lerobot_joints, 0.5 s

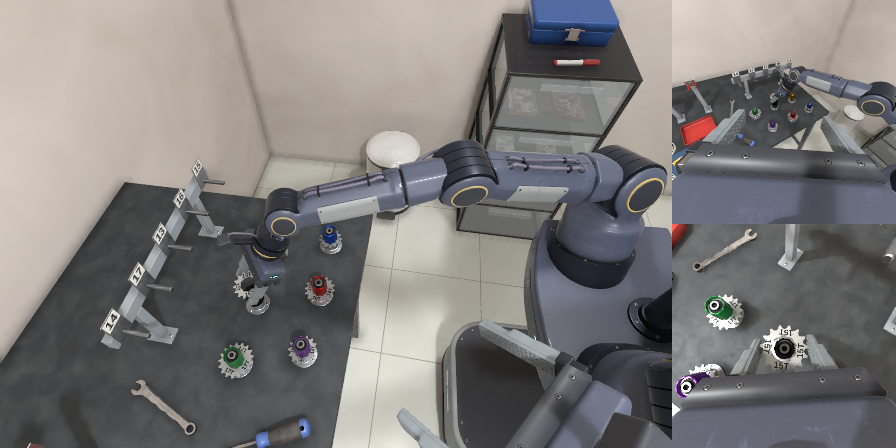R joints -21 81 -27 24 18 51 154, 774 26 96, 45 26 -85, 57 -82 5, 63. L joints 4 -18 -11 105 38 57 105, 417 258 441, 70 -57 -43, -63 -77 0, 110. Torso joints 495. Camera 491 369 825, 13 -58 -81, -99 -14 -6
{"right_j1.pos": -20.8, "right_j2.pos": 81.3, "right_j3.pos": -26.6, "right_j4.pos": 24.0, "right_j5.pos": 18.0, "right_j6.pos": 51.4, "right_j7.pos": 153.7, "right_grip.pos": 57, "left_j1.pos": 4.1, "left_j2.pos": -17.7, "left_j3.pos": -11.0, "left_j4.pos": 104.5, "left_j5.pos": 38.3, "left_j6.pos": 56.8, "left_j7.pos": 104.8, "left_grip.pos": 100, "t1.pos": 494.8}

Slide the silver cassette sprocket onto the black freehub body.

{"right_j1.pos": -15.3, "right_j2.pos": 79.7, "right_j3.pos": -15.8, "right_j4.pos": 31.2, "right_j5.pos": 23.7, "right_j6.pos": 42.6, "right_j7.pos": 133.7, "right_grip.pos": 48, "left_j1.pos": 4.1, "left_j2.pos": -17.6, "left_j3.pos": -11.0, "left_j4.pos": 104.5, "left_j5.pos": 38.3, "left_j6.pos": 56.8, "left_j7.pos": 104.8, "left_grip.pos": 100, "t1.pos": 494.8}
